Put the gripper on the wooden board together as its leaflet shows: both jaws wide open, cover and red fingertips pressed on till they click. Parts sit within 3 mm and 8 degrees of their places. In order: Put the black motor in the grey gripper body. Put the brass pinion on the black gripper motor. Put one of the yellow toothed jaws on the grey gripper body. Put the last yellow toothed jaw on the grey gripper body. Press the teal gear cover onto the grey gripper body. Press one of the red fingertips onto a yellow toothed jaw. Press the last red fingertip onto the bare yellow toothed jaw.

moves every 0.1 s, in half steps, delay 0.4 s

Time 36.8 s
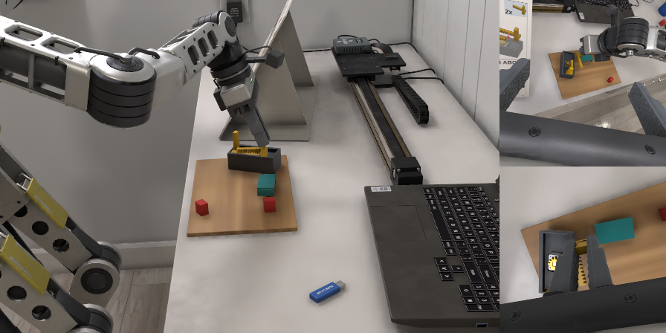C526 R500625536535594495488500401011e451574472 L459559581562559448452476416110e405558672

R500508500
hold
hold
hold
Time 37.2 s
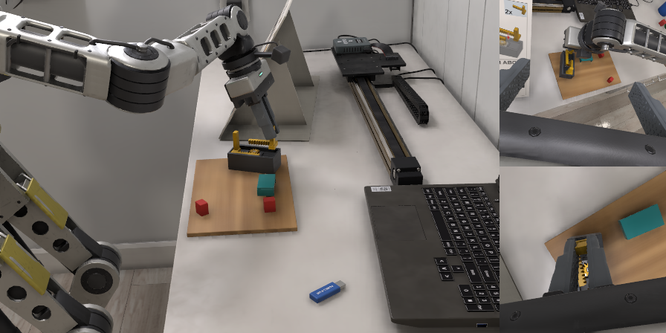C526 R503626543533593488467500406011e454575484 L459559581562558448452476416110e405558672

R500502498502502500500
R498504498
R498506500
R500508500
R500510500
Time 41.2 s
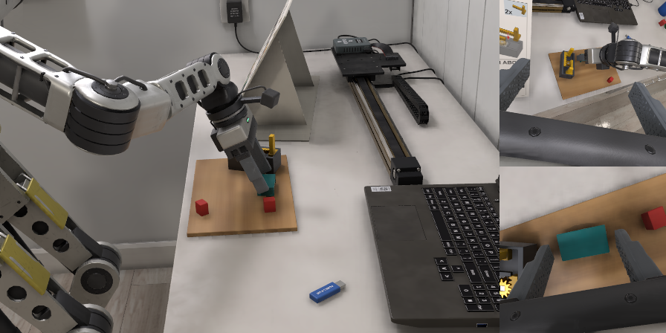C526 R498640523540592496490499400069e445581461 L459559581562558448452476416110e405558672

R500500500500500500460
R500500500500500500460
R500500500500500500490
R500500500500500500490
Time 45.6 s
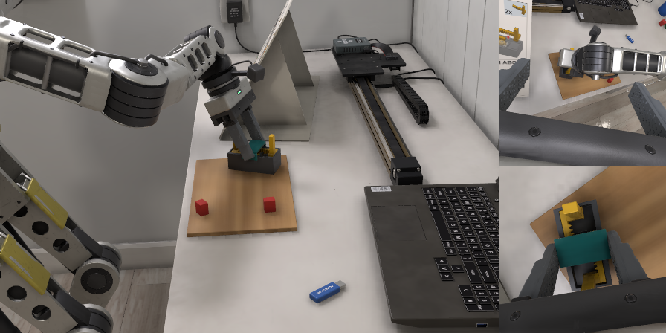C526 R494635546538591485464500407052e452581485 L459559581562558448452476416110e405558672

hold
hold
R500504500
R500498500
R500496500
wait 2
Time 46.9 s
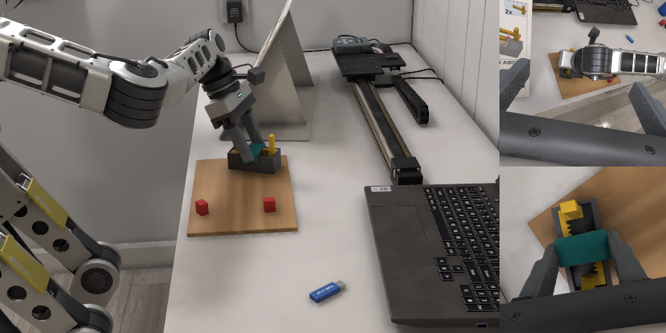C526 R494636546537592485464500407052e451582485 L459559581562558448452476416110e405558672

hold
R492482500
R487464495
R489466468500490500500
R496480437500478500469
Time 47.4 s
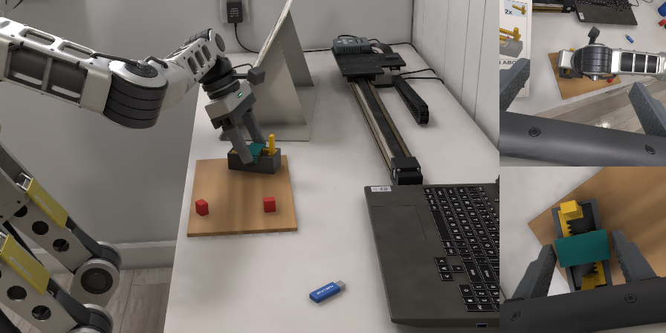C526 R494636546537592485464500407062e451582485 L459559581562558448452476416110e405558672

R503490413500472500500
R504494407500470500500
R505496403500470502500e463474396
R505498403500472502500e456472401
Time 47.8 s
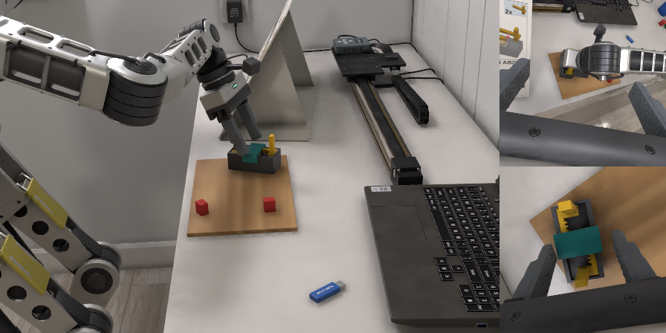C526 R492631543538591486467500406062e452580481 L459559581562558448452476416110e405558672

R506496407500472500500
R504500415500474500500
R508508433500480502500
R511520455500486502500
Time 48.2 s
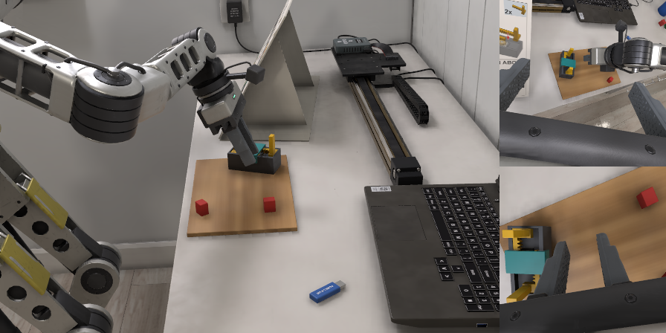C526 R493629524540592495488500401031e445576459 L459559581562558447452476416110e405558672

R514526479
R513528493
R508518500
hold
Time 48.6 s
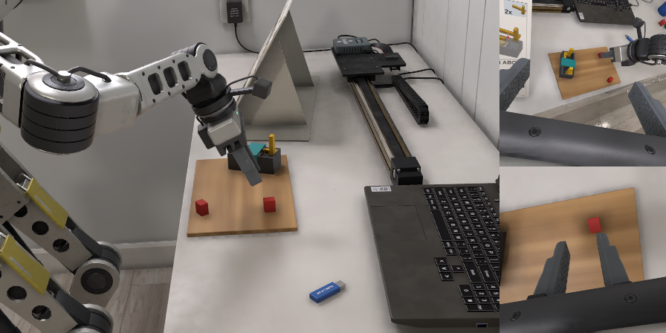C526 R494629506540592503506500400031e435571443 L459559581562558448452476416110e405558672

hold
hold
hold
R507514503
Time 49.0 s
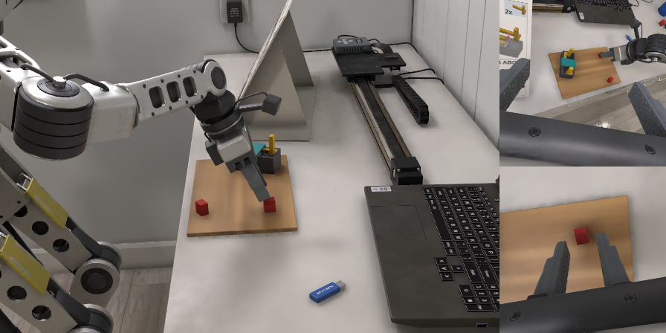C526 R497635503539592504509500400031e434573443 L459559581562558448452476416110e405558672

R513530503500498500500
R515534501
R512526499
R504514501
hold
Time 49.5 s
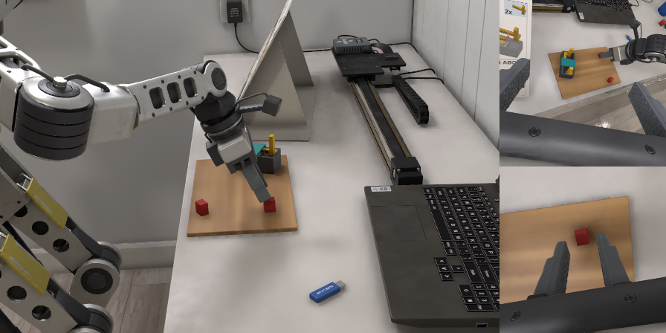C526 R497636503539592504509500400031e434573443 L459559581562558448452476416110e405558672

R500500500
R502500500500500498469
hold
R500500500500500500500
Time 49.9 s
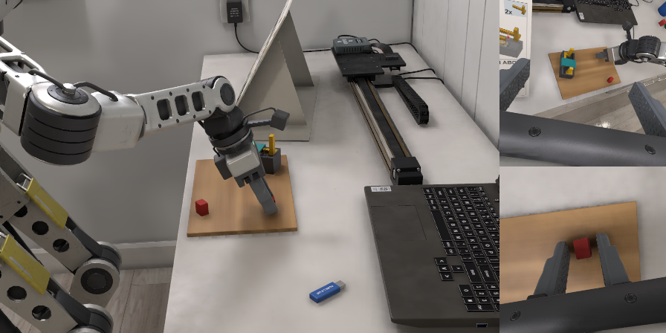C526 R500641503539592504510500400031e435576445 L459559581562558448452476416110e405558672

hold
hold
hold
R499486506500484500500
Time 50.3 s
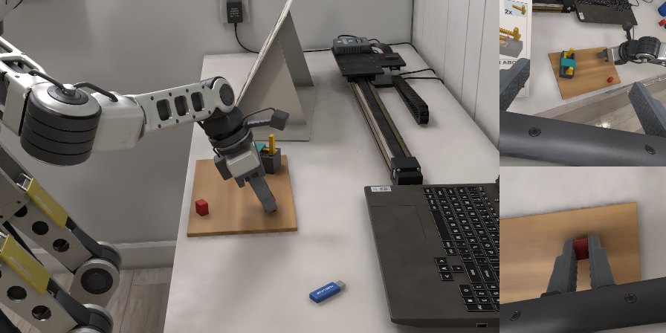C526 R500641503540592504510500401014e435576445 L459559581562558448452476416110e405558672

R501472516500470500500
R503466534500464500500
R505468552500462500500e520484516
R506468562500462500500e526484523
R506468562500462500500e526486527
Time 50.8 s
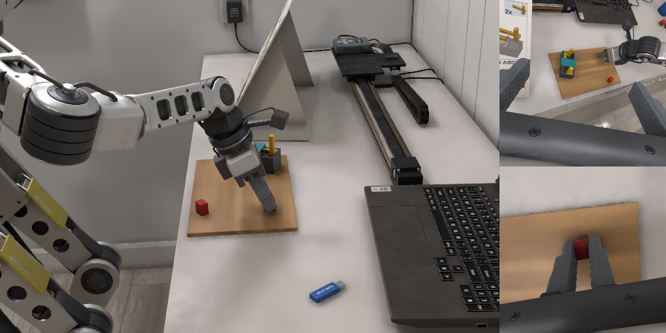C526 R500640504539592506514500401014e435575445 L459559581562558448452476416110e405558672

R506468564500462502500
R506468564502462500500
R506468564502462500500
R506468562500462500500
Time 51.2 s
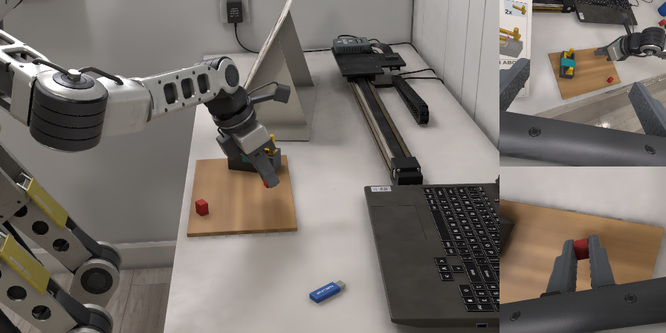C526 R501633514537592516541499409014e439572447 L459559581562558448452476416110e405558672

R506466562500462500500
R504470563500462500500
R503478553500464500500
R501490541502464500500
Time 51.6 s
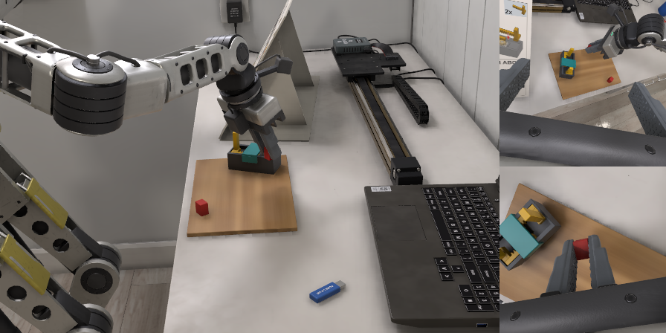C526 R502626528530592526565500424014e444570454 L459559581562558448452476416110e405558672

R499506523502466500500
R498518509500470500500
R498518502500482500500
hold
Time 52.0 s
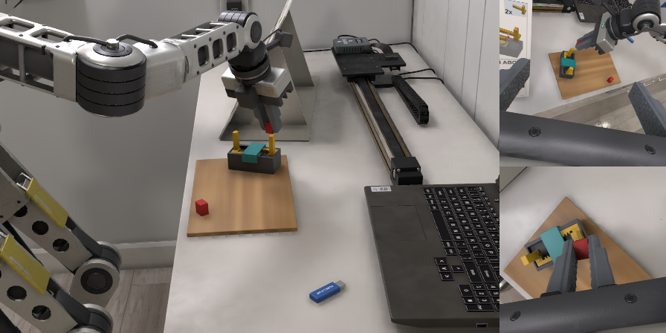C526 R503620540522592533584500445014e450568463 L459559581562558448452476416110e405558672

R500502500
hold
hold
R500502500
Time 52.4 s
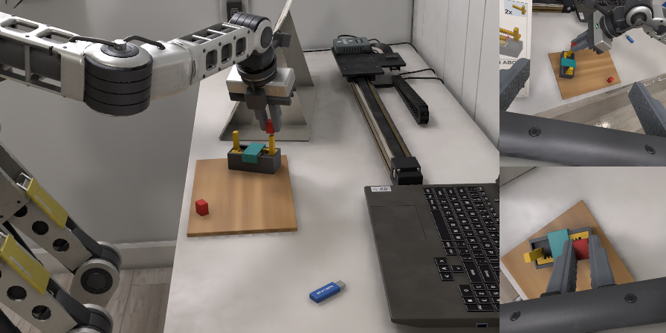C526 R503623544514592537593500464014e451569466 L459559581562558448452476416110e405558672

R500504500
R500508500
R500508500
R500508500
R500506500
R500504500
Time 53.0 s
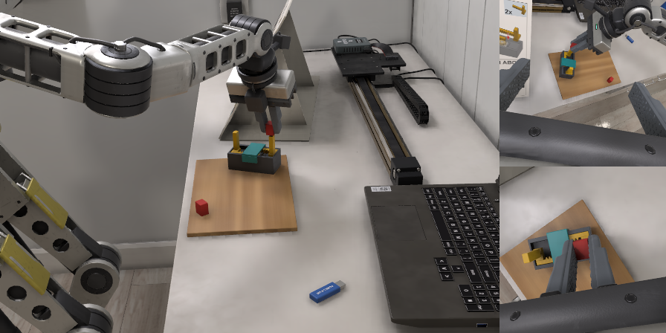C526 R503623544514592537593500464014e450570466 L459559581562558448452476416110e405558672

hold
hold
R500508500
R500514500
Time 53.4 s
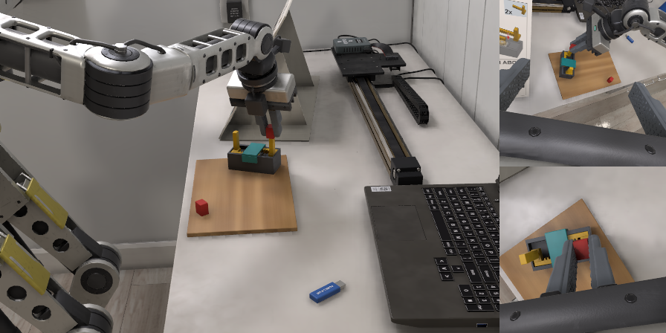C526 R503625544515592537593500464014e450570466 L459559581562558448452476416110e405558672

R500514500
R500512500
R500510500
R500508500
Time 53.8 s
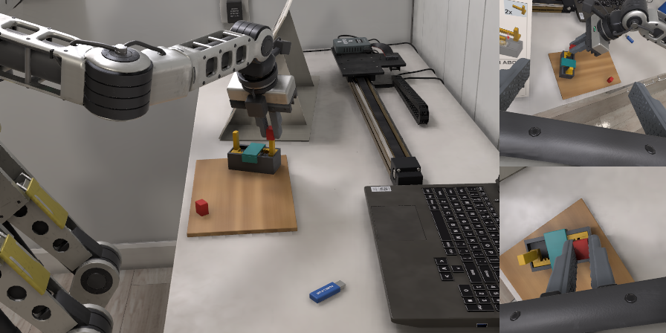C526 R503626544514592537593500464014e450571466 L459559581562558448452476416110e405558672

R500508500
R500508500
R500508500
hold
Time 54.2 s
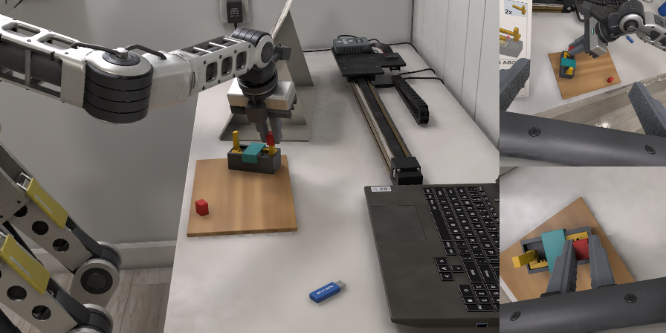C526 R503628544515592537593500464014e450572467 L459559581562558448452476416110e405558672

hold
R500502500
R500498500498500500500
R500496500
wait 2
R500500500
R500502500500500500515
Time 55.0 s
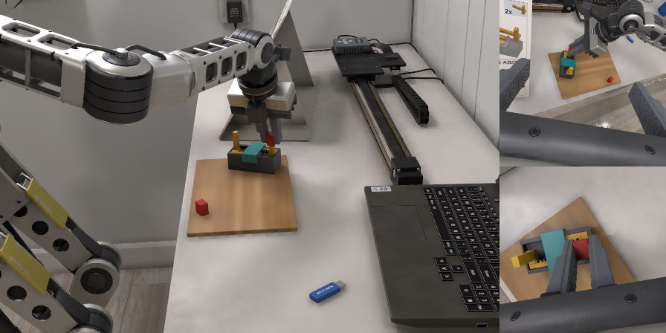C526 R503628543514592537593500464014e450572467 L459559581562559448452476416110e405558672

R500502500500500500510
hold
hold
hold
hold
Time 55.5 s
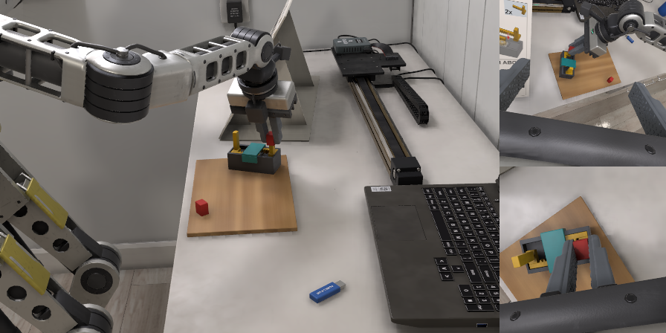C526 R503628543515592537593500464022e450572467 L459559581562558448452476416110e405558672

R496482491500500500511
R489466480500502500500
R473472461500512500500
R457494446498522502500
R445510434498530502500
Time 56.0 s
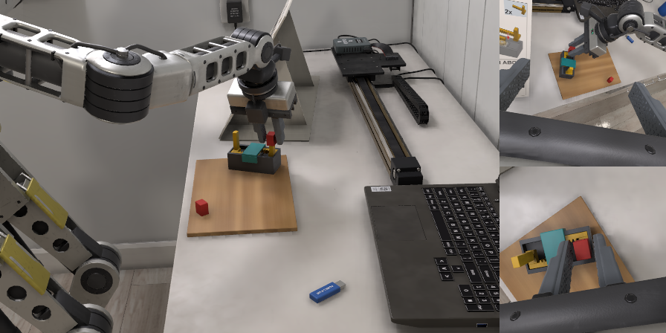C526 R502628543514592536593500464025e450572467 L459559581562558448452476416110e405558672

R439518429498532500500
R435522426498534502500
R435522426498534502500
R435522426498534502500
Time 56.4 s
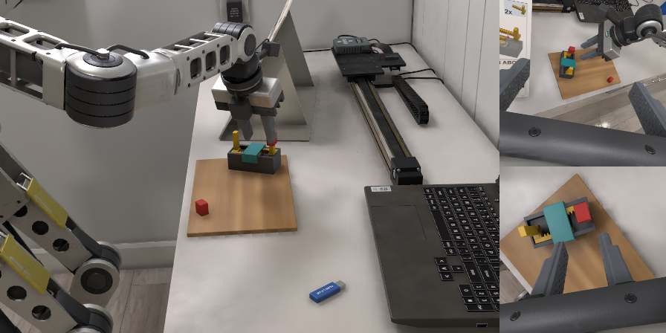C526 R496624534518592534589500454035e446570457 L459559581562558448452476416110e405558672

R437522426497534503500e440488443
R442520433497530503500
R451516443498526502500
R465518461498518502500
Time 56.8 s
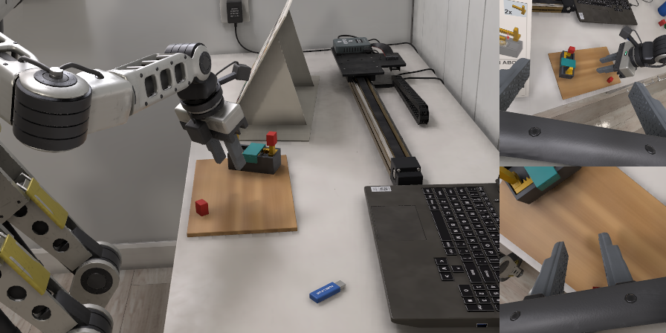C526 R482628518526593528574500433035e434570442 L459559581562558447452476416110e405558672

R481518480500510502500
R494512493500506500500
hold
R500500500
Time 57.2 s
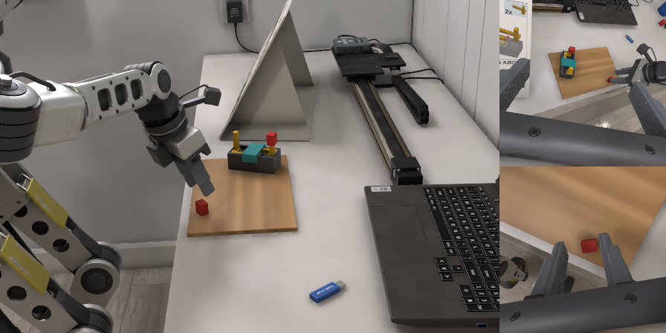C526 R470632505530593521558500418035e422568431 L459559581562558448452476416110e405558672

hold
R502502500
R507516503
R510530508
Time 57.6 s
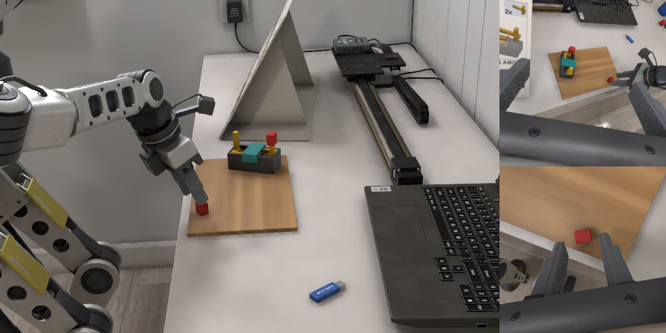C526 R469635503530593520555500416035e419568430 L459559581562558448452476416110e405558672

R510532508
R508526507
R504516501
hold
hold
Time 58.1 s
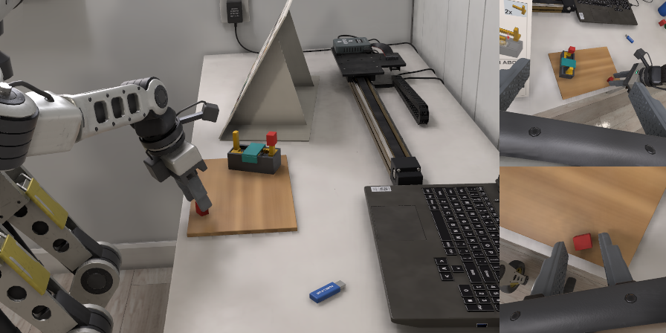C526 R470639504530593520555500417035e421570431 L459559581562558448452476416110e405558672

R500500500500500500465
hold
hold
hold
hold
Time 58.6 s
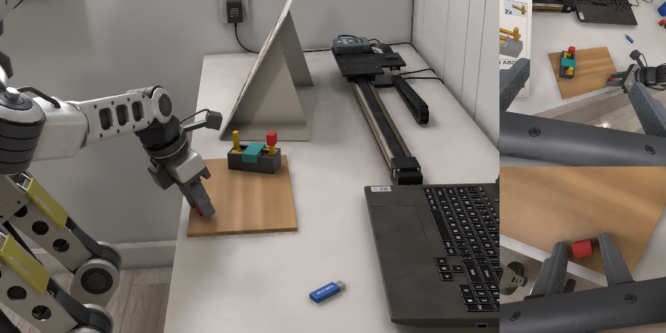C526 R471641504530593520555500416035e422571432 L459559581562558448452476416110e405558672

hold
R503488503500514500500
R506476509500528500500
R510470526500530500500
R517472548498528500500
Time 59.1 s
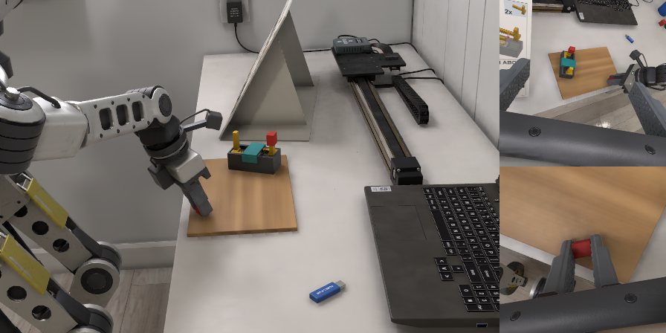C526 R471641504530593520555500416019e422571432 L459559581562558448452476416110e405558672

R523470567498530500500
R527466578500534500500e572514574
R528466582500534500500e572508585
R528466582500534500500
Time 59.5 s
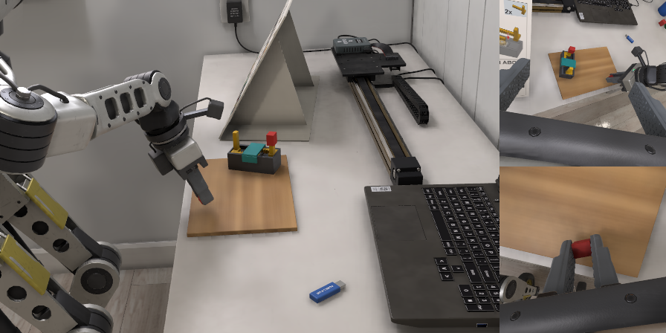C526 R472637508533593514539500408019e425572434 L459559581562558448452476416110e405558672

R526466582500536500500
R526466580500536500500
R525466578500532498500
R522468573500530498500
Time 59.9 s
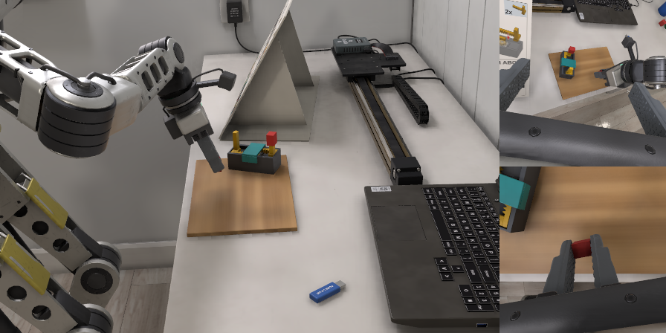C526 R478630525535593505516500401019e439576450 L459559581562558448452476416110e405558672

R517480558500528500500
R513492538500528500500
R508506519500528500500
R503514505500526498500
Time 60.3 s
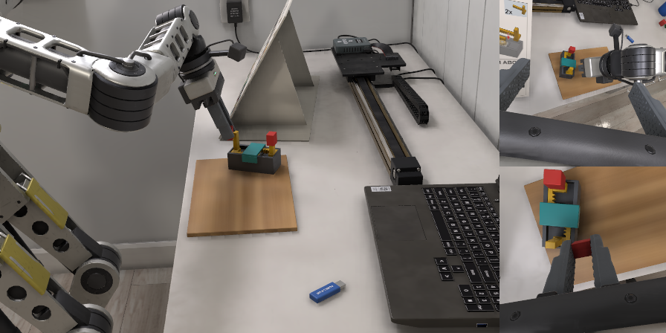C526 R484622542535593496490500401019e450576471 L459559581562559448452476416110e405558672

R500514500502516498500
hold
R500502500
hold
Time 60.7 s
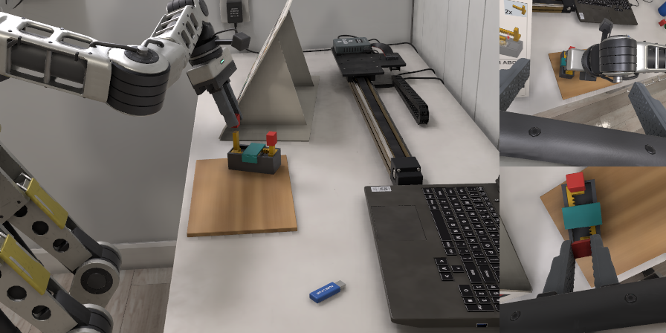C526 R486621549534593488469499405019e453576485 L459559581562558448452476416110e405558672

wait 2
R500502500498500502500
R500504500499500504500
R500506500
R500508500
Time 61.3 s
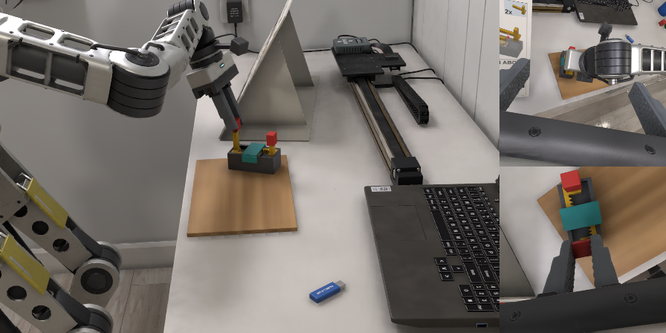C526 R486623549534593488465500406019e453578486 L459559581562558448452476416110e405558672

R500508500
R500506500
R500504500
hold
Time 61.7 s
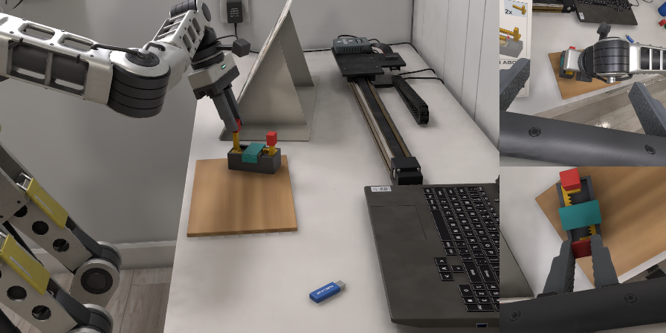C526 R486624549532594487465499406019e453578486 L459559581562558448452476416110e405558672

hold
R500508500
R500514500
R500514500
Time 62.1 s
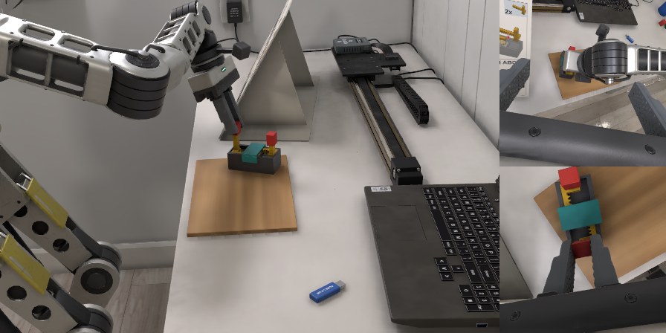C526 R486625549532594487465499406019e453578486 L459559581562558448452476416110e405558672

R500512500
R500510500
R500510500
R500508500
R500508500
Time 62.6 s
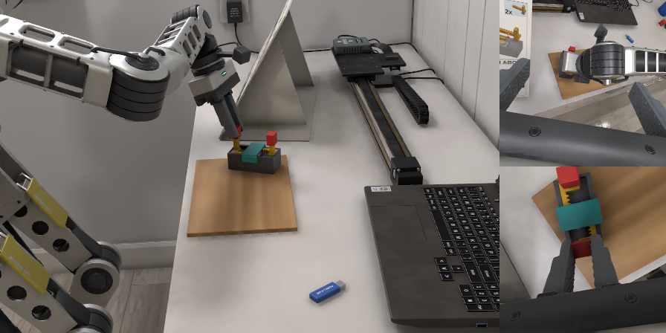C526 R486627549532594487465499406019e452579486 L459559581562558448452476416110e405558672

hold
hold
R500502500
R500498500
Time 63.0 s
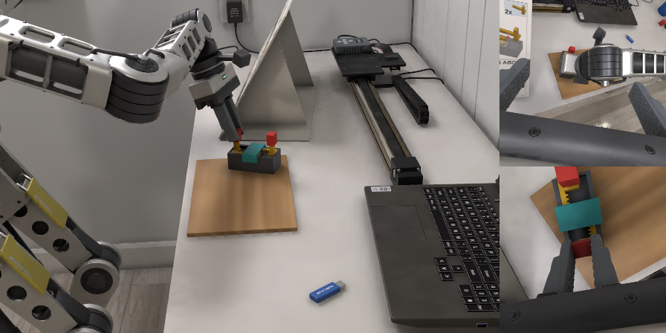C526 R486629549533594487465499406019e452580486 L459559581562558448452476416110e405558672

R500496500
hold
hold
R500500500
R500502500500500500514
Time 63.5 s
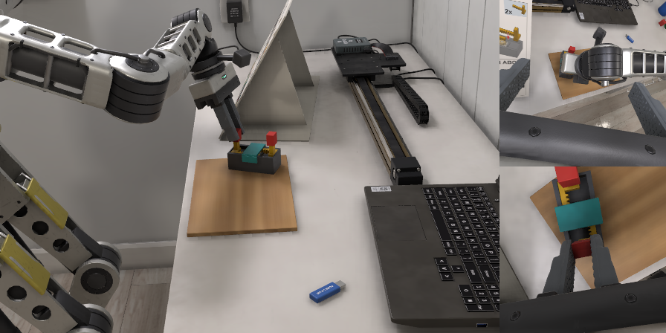C526 R486628549532594487465499406019e452580486 L459559581562559448452476416110e405558672

R500502500500500500509
hold
hold
hold
hold
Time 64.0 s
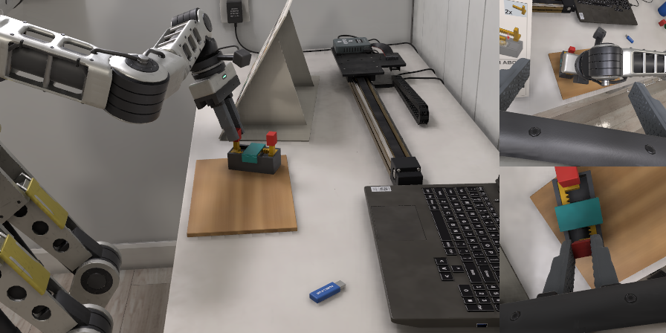C526 R486628549532594487465499406029e452580486 L459559581562558448452476416110e405558672

R490476502500500500540
R483452506500500500540
R479428509500500498540e515456505
R476416511500500500513e521426504
R474410510e522406505
R475414509e516402507
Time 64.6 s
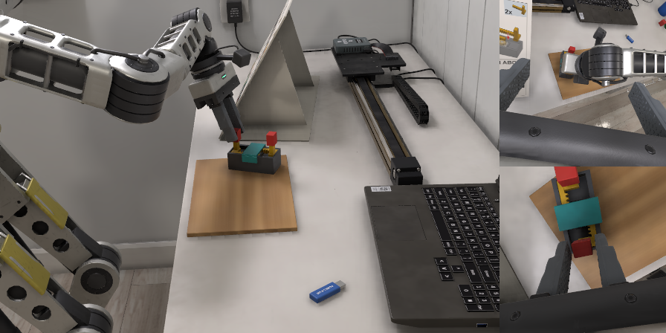C526 R485627550532594487465499406038e452579486 L459559581562559448452476416110e405558672

R483432506e509416504
R489454505e505442503
R494478501e500470502
hold
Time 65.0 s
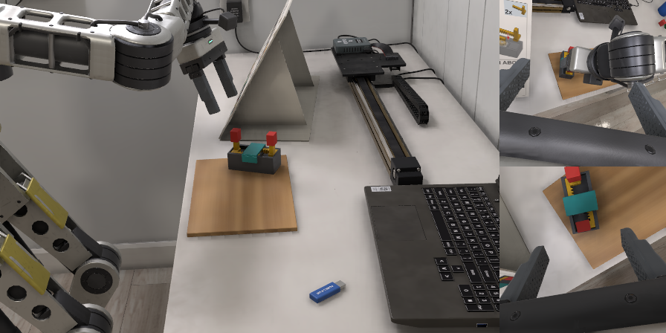C526 R480610552533594488465500406080e456565487 L459559581562558448452476416110e405558672

hold
hold
R500500500
hold
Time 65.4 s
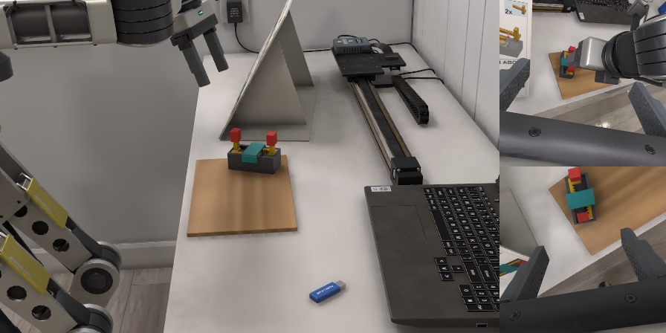C526 R478599553532594487465500406080e457552487 L459559581562558448452476416110e405558672

hold
hold
hold
hold
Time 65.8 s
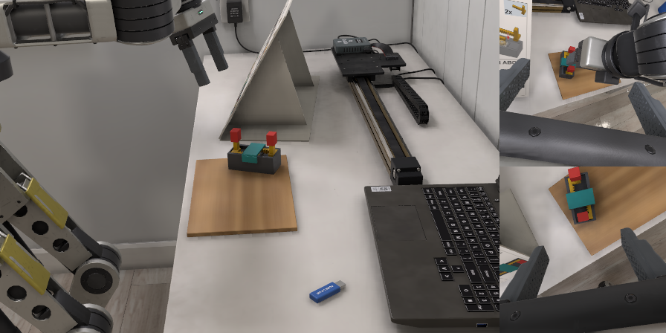C526 R478599553532594487465500406080e457552487 L459559581562558448452476416110e405558672

hold
hold
hold
hold
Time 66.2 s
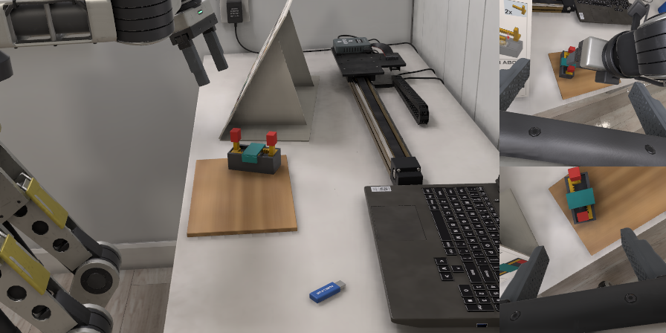C526 R478599553532594487465500406080e457552487 L459559581562558448452476416110e405558672

done
